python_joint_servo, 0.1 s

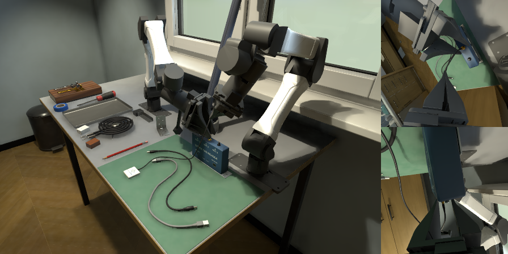R joints 69 11 120 -15 55 -17, 150 173 112, -27 89 -36, -96 -30 -1, 28. L joints 1 -44 119 81 69 47, 181 209 199, 37 -35 -86, -57 64 -51, 0. Camera 623 645 513, -56 -67 -49, -77 64 -1
right.servo_j([1.197, 0.192, 2.095, -0.257, 0.952, -0.289])
right.gripper.move(0.028)
left.servo_j([0.011, -0.761, 2.075, 1.411, 1.212, 0.825])
left.gripper.move(0.000)

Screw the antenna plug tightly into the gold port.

right.servo_j([1.135, 0.280, 1.955, -0.073, 0.716, -0.475])
